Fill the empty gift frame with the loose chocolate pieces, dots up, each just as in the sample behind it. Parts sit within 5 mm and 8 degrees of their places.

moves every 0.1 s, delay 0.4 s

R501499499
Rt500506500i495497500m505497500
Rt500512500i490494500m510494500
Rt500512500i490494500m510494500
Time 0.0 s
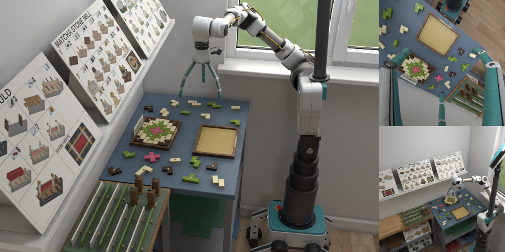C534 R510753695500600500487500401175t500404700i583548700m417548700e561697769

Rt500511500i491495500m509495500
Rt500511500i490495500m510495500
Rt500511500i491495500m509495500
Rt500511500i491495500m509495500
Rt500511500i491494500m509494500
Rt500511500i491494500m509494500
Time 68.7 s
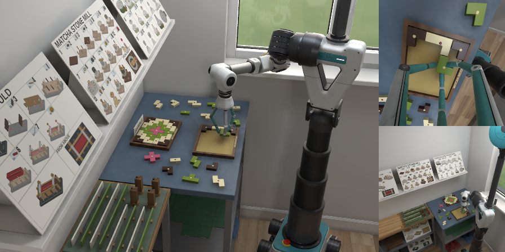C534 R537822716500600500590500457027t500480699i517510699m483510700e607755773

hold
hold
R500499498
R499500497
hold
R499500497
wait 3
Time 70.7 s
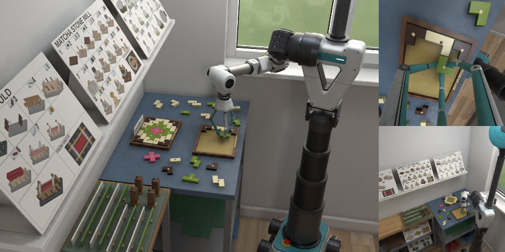C534 R537824716501600500592499460027t500479699i517509700m483509699e605755773

R501501500
hold
hold
hold
Ri497498499m503499499
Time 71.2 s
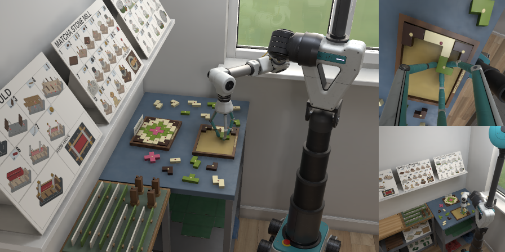C534 R537827716501600500592499460027t500479699i517509700m483509699e606756772

R500499499500501500500t500501500i499499500m501500500
Rt500499500i501500500m499500500
R501499499500500500500t500498500i501501500m499501500
Rt500498500i502501500m498501500
R501498499500500500500t500497500i502501500m498501500
R501490498t500497500i504502500m497502500
R499483498i503502500m497502500
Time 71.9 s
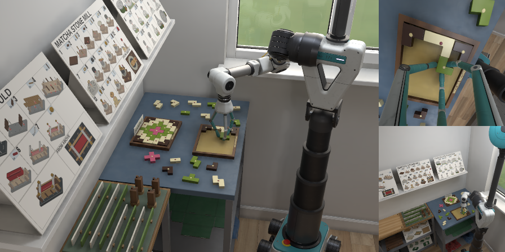C534 R537827716501600500592499460027t500479699i518509700m483510699e606756772

R495481494500501500500
R488485489500503500500
R475491478500507500500
R462495468500511500500
R448497457501515500500e423525478
R439497450501518500500e405511480
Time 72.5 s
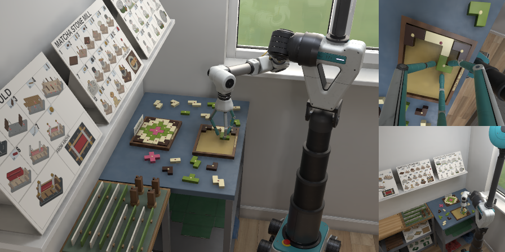C534 R537824716501600500592499460037t500474699i522512700m479512699e605755773

R433498445501519501500e394495481
R430498443500520501500e393484478
R430498442500520501500e400484470
R431498443500521501500e414491459
R435499447500519501500
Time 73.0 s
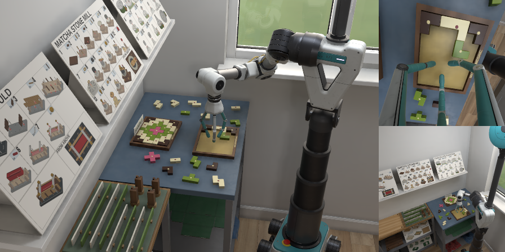C534 R523821705501600500585499447038t500474699i522512700m478513699e584763767

R442500452500517501500
R455504463500513501500
R469508474499510501500
R483509485
R493508493499503501500
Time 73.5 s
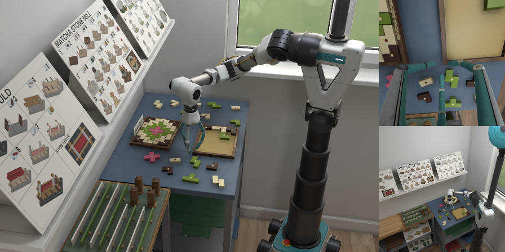C534 R496822684501600500568500427038t500474699i522512700m478513699e547759756

R498504497
hold
hold
hold
hold
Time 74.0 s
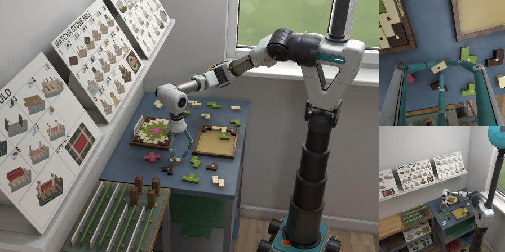C534 R483824674501600500558500419038t500474699i522512700m478513699e537760745

hold
hold
R502499502
hold
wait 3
R501503500
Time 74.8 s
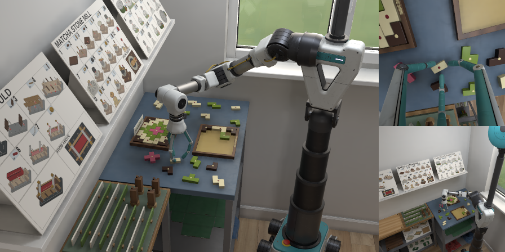C534 R483825673500600500558500419038t500474699i522512700m478513699e537760745

R501508500
R502511500
R502511500
hold
R501503500
hold
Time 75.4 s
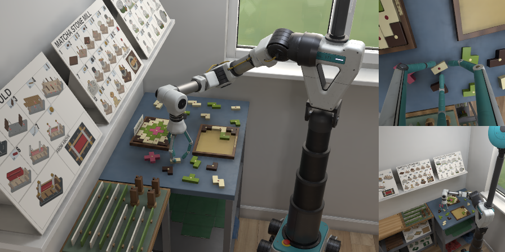C534 R483826674500600500558500419038t500474699i522512700m478513699e537761745

hold
hold
Rt500503500i497499500m502499500
Rt500505500i495498500m504498500
Rt500505500i495497500m504498500
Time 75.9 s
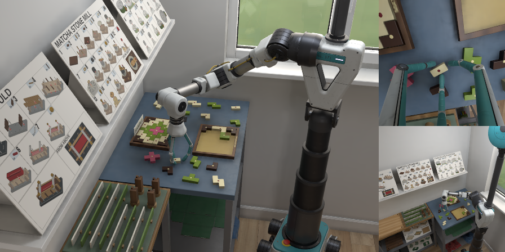C534 R483829674500600500558500419038t500474699i522512700m478513699e538761745

Rt500505500i496497500m504498500
Rt500503499i496498499m503498499
Rt500503499i495497498m505497499
R501497500t500503499i495497498
R501488500
R502478501500499500500
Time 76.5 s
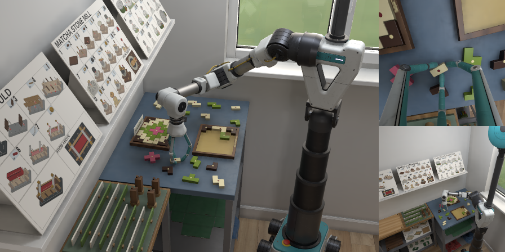C534 R483829674500600500558500419027t500480699i517510700m482510699e538761745

R507474503500495500500i497499500
R515475506500489500500
R530482511500478500500
R545486516500467500500
R560492522500456500500e527484541
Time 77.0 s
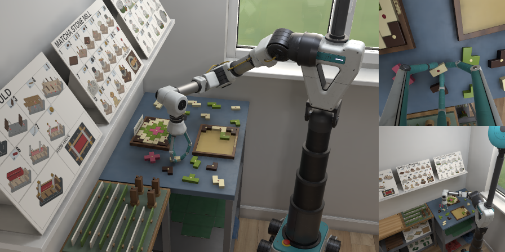C534 R483826674500600500558500419024t500481699i515508699m483510699e538761745

R571495527500448500500
R578497529500443500500i497497499m504497499
R580498530500441500500
R576499528500444499500e542474542
R568500525500449499500e545483534
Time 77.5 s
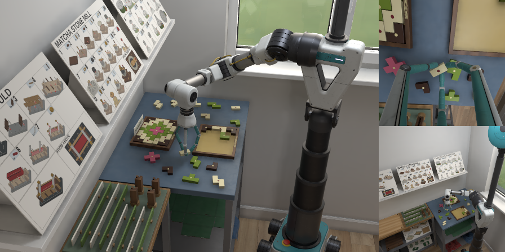C534 R494820678500600500579500439024t500481699i515509700m483510699e541756754

R553502519500460499500e543496523
R537504514500471500500e538504513
R522504508e526506506
R511504503e515505502
R505502500501497499500e505504500
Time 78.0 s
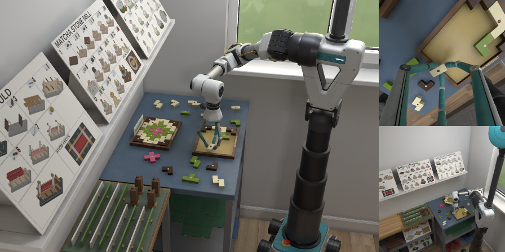C534 R524820689500600500599500514024t500481699i515508700m484510699e557747771

Ri497499499m503496499e502502499
hold
R501500499500500500500
hold
hold
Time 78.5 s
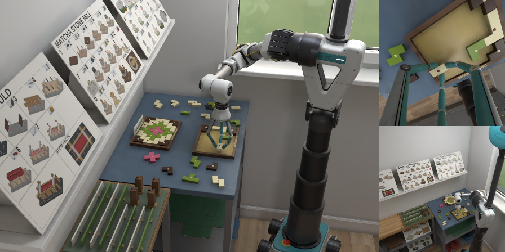C534 R532822692500600500595500533024t500481699i515508700m484510699e567748774

hold
hold
hold
R500499499
R500499498i498498499m504497498
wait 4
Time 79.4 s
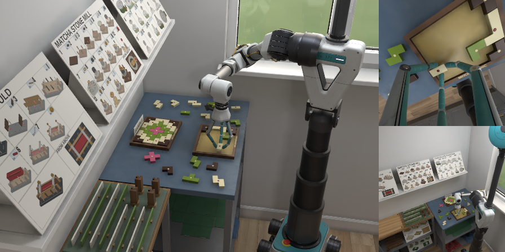C534 R532822692500600500595500533024t500481699i515508699m483509700e567749774

R501500500500499501500
R501501501500498501500
R501502501
R501503500
R501504500
R501506499
R501508499
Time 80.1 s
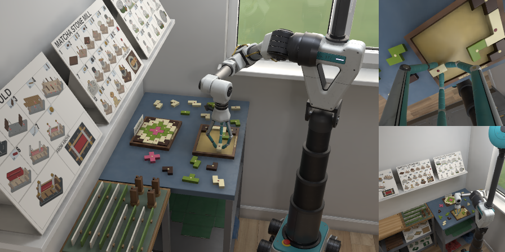C534 R532822692500600500594500533024t500481699i515508699m483509699e567749774

R501509499
R501507499i499498500
R501505499
hold
hold
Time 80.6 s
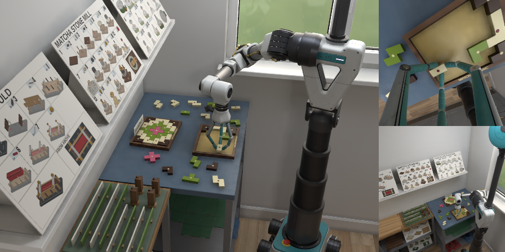C534 R532824692499600500594501534024t500481699i515508699m483509699e568749774

hold
hold
Rt500502500i499499500m502499500
Rt500501500i500500501m500500501
Rt500499500i501501500m499500500
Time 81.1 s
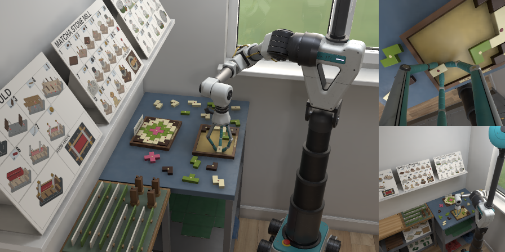C534 R532827692499600500594501534024t500481699i516508700m484509699e568749774

Rt500498500i502501500m498500500
Rt500497499i502501499m498501499
R500498499t500497500i503502500m497501500
R501491499t500496500i506504500m496502500
R500483498t500496500m497502500
R500481495500504500500i503502499m498502500
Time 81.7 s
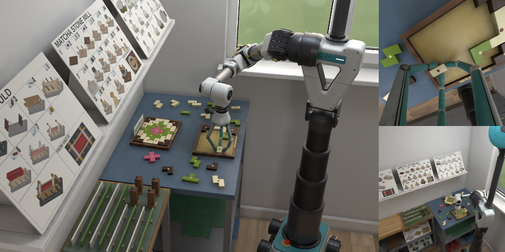C534 R532827692499600500594501534027t500480699i517509700m482510699e568749774

R499485490500511500500t500499500
R496490480500523500500
R494494471500534500500i500501500
R491497460500546499500e477535463
R490498453500555499500e460524461
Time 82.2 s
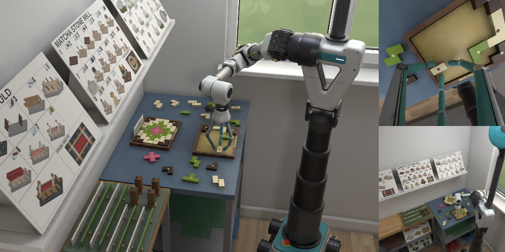C534 R532823692499600500594501534039t500474699i523512700m478512699e568749774

R488499449500561499500e445509462
R488499448501562500500e437498463
R489500451501560500500e440492465
R490501456500554500500e453496466
R492504466500543500500e472503473
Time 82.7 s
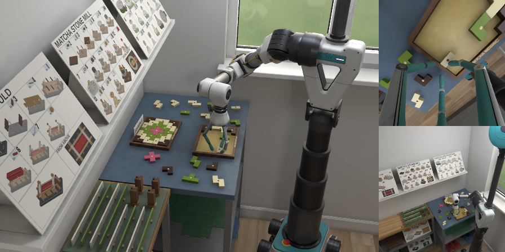C534 R529821681500600500600500490039t500474699i523513699m478513699e562759764

R495508476499531500500e484504481
R498509486e490499491
R500507493499509500500e491493499
Re494492502
hold
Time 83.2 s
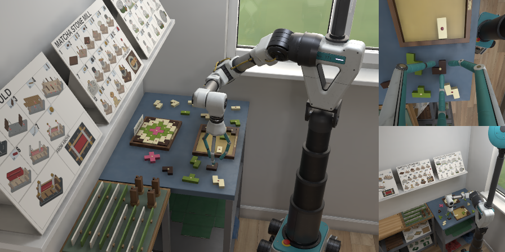C534 R524822664500600501567501426039t500474699i523513699m478513699e541759750

R502500500
hold
hold
R501499500
hold
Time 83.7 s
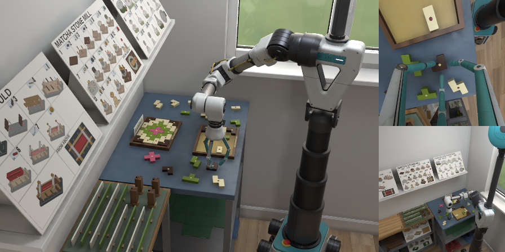C534 R523825660500600500554500416039t500474699i523513699m478513699e537758748

hold
hold
hold
R502499501
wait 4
R501503500
R501508500
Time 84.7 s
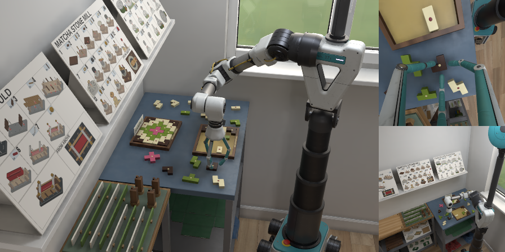C534 R523825660500600500554500416039t500474699i523513699m478513699e537758748

R501511500
R501511499
R501508499
hold
hold
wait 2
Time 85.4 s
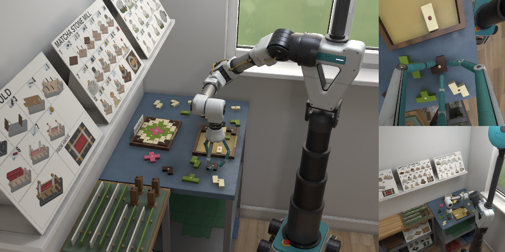C534 R523828660500600500554500416039t500474699i523513699m478513699e538759748

Rt500504500i496498500m504498500
hold
Rt500504500m504498500
Rt500504500i497498500m503498500
Rt500501500i499499500
Rt500502499i496498499m504497499
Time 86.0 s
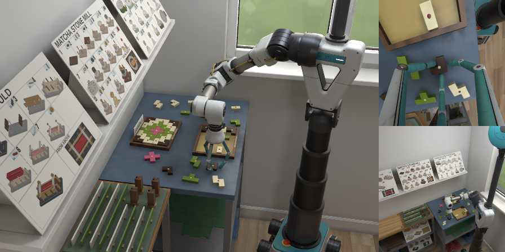C534 R523829660500600500554500416038t500475699i522513699m478513699e539759748

R501493500t500503499i496498499m505497499
R501483500m504498499
R504476503
R508474509
R517478522500499500500m503497499
R528484537
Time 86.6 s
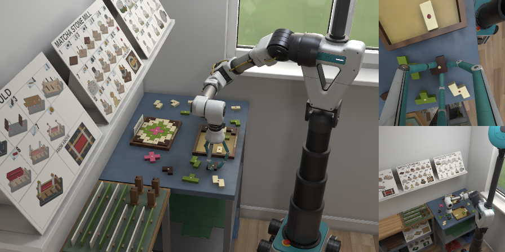C534 R523829660500600500554500416027t500479699i517510699m483510699e539759748

R538490550500498500500
R544495558501497500500
R541499554
R532502543501498500500
R522504529
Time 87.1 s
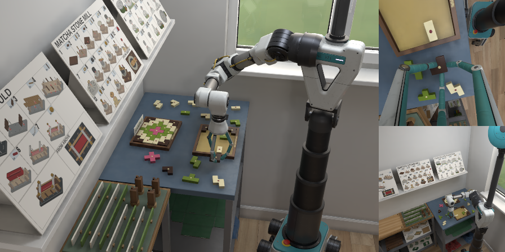C534 R528821667500600499555500417027t500480699i517510699m483510699e540755753

R512504515
R506503507i498497500
hold
R501501500
hold
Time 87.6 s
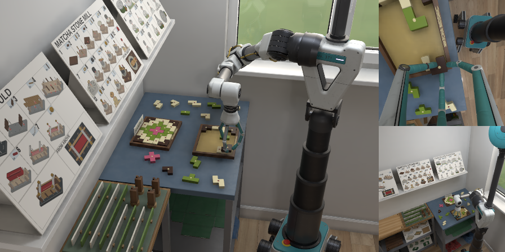C534 R541821684500600500557500418027t500480699i517510699m483510699e558748771

hold
hold
hold
Ri497498499
R501499498
hold
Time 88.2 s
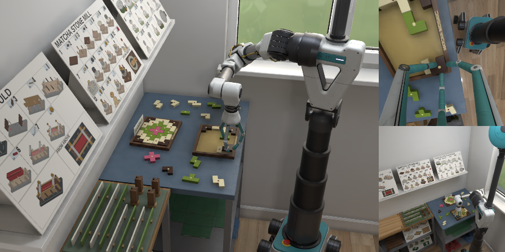C534 R542822685500600500557500418027t500480699i518509700m483510699e561747772

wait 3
R500500499500501500500
R500501498500502499500
R500502498
R501503498
R501505499
R501507499
R501506499500501500500
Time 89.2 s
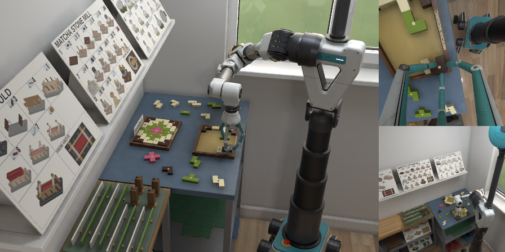C534 R542822685500600500557500418027t500480699i518509699m483510699e561748772

R500503498500502500500i496498499m502496499
hold
hold
hold
Rt500502500i498499499m503498499
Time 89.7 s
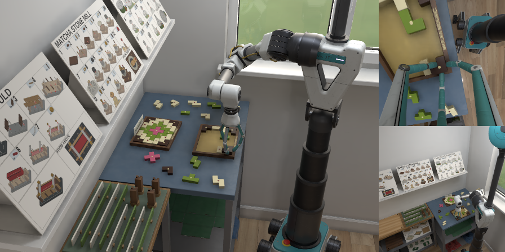C534 R542824685501600500556499417027t500480699i518509699m483510699e561749771

Rt500501500i499500500m501499500
Rt500499500i501500500m499500500
Ri501501500m499501500
Rt500498500i502501500m498501500
R501498499t500498500i503501500m498501500
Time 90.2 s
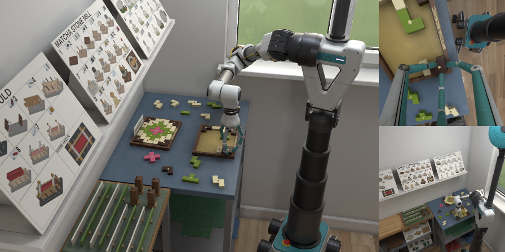C534 R542825684501600500554499416027t500479699i517509699m483509699e561749771

R501493499t500496500i505503500m496503500
R501487500
R502487506501501501500e502490507
R504490515m499501500
R508495531500503500500e541485523
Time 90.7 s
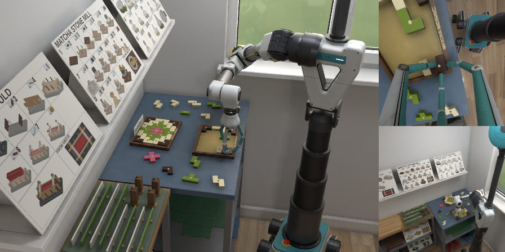C534 R542825684501600500554499416032t500477699i519511700m481510700e561749771

R511498546500505500500e576491527
R513499555500507500500e598496524
R514498559500507501500e608496516
R514499558501506501500e604496506
R513499557501506501500e599497496
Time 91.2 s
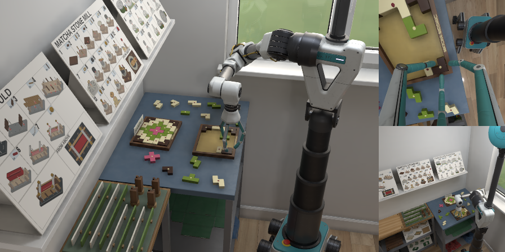C534 R542821688501600500554500416040t500474699i523513700m477513700e564746774

R513500560501506501500e599500485
R514500564501507501500e597503475
R516500573501508501500e597507462
R518499580501509501500e589512452
R519500580501509500500e573516450
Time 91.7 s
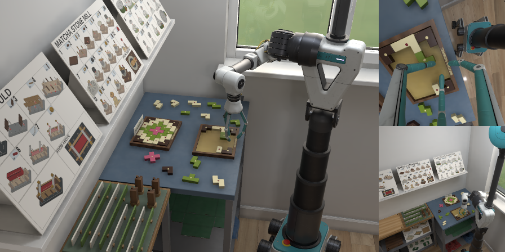C534 R547821709501600500547499412040t500474699i523513700m477513700e602745780

R518502573501508500500e552510461
R515507557501506500500
R510510541501505500500
R506511524
R503509512
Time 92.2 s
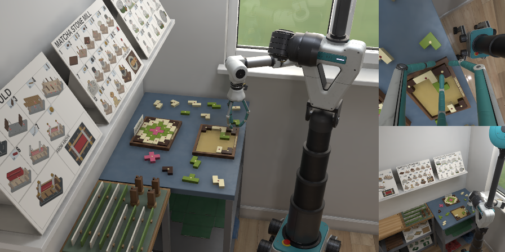C534 R553821737500600499537499407040t500474699i523513700m477513700e638747766

hold
hold
hold
hold
hold
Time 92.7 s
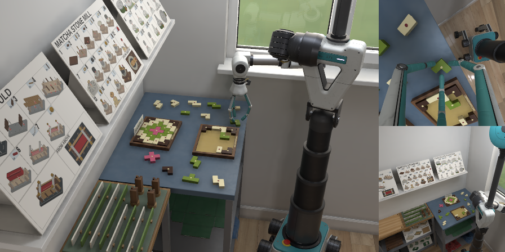C534 R557824753500600499531499405040t500474699i523513700m477513700e647748759

hold
R500499498
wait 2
R500503498
R501508498
R501511498
R501511499
R500508499
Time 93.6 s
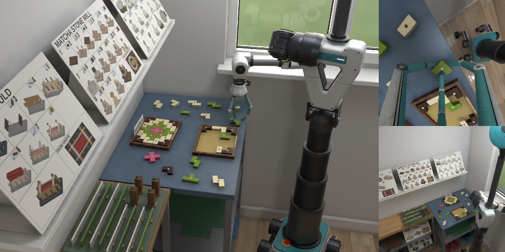C534 R557825753500600500531500405040t500474699i523513700m477513700e647748759

hold
hold
hold
hold
Rt500502500i497499500m503499500
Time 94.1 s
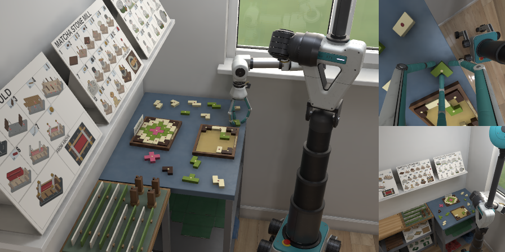C534 R557829753500600500531500405040t500474699i523513700m477513700e647749758

Rt500504500i496498500m505498500
Rt500504500i496497500
Rt500504500i496497500m504497500
Rt500501500i498499500m502499500
Rt500503499i495498498m505497498
R501497499
R501488499t500503500i496498499
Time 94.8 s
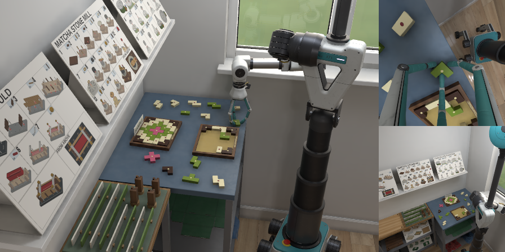C534 R557829753500600500531500405032t500477699i519511700m481511700e647749758

R500478498500499500500m504498499e499501500
R498474492500495500500t500503499e496507498
R494475484500489500500t500503499i496498499e491509501
R488482469500478500500
R481487455500466500500
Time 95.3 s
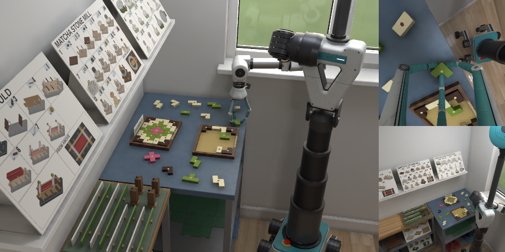C534 R557829753500600500531500405027t500479699i517510699m483510699e647749758

R474492439500454500500
R469495428500446500500
R466497420500440500500
R466498418500439500500
R468499422500442500500
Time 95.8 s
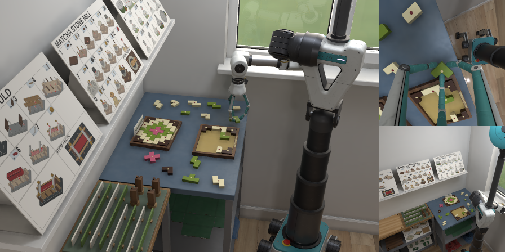C534 R555821748500600500543500410027t500480699i518510699m483510699e643751760

R472500430499448500500e403508512
R478502445499459500500e420504506
R485504461499470500500
R492504477
R497503488
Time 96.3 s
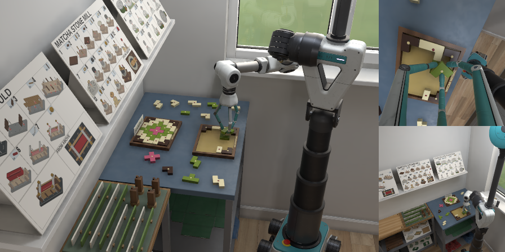C534 R541820719500600501595500467027t500480699i518510699m483510699e613756771

R500502495500497500500
hold
hold
R500499499
hold
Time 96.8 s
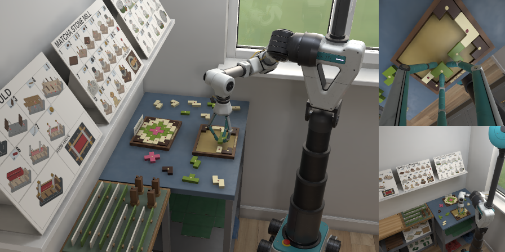C534 R534822704500600500600500506027t500480699i518510699m483510699e591757773

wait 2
R501501499
R501504499499500500500
R501506499
R500508499
R500509499
R500509499
